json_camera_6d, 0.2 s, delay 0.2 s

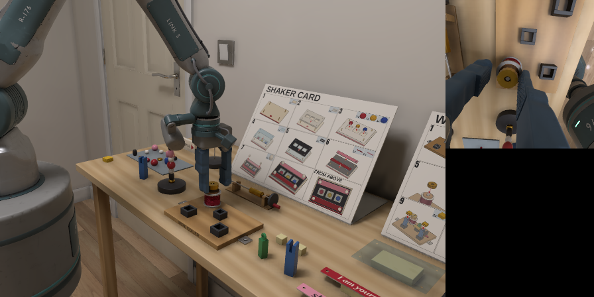R -40 91 900, -2 95 32, -86 15 -49, 43. Base. Camera 1245, 2 -95 -32
{"arm": {"position": [-0.040, 0.091, 0.900], "rotation": [0.513, 0.285, -0.810, -0.858, 0.153, -0.490], "gripper": 0.043}, "base": [0.000, 0.000, 0.000]}

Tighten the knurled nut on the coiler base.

{"arm": {"position": [-0.027, 0.093, 0.895], "rotation": [0.985, 0.072, -0.159, -0.174, 0.317, -0.932], "gripper": 0.043}, "base": [0.000, 0.000, 0.000]}
